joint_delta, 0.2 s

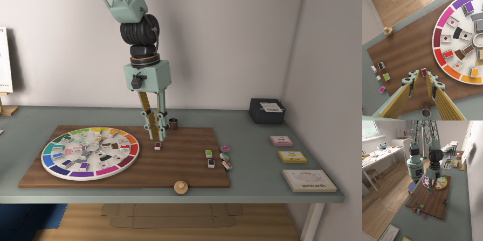R joints 6 33 115 -15 27 -1, 740 -117 74, 9 -13 -99, -13 98 -14, 26. Torso joints 51. Base. Camera 68 -699 566, 72 53 -45, 61 -79 5

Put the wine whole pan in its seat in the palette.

R512505483562523339500 B500500500
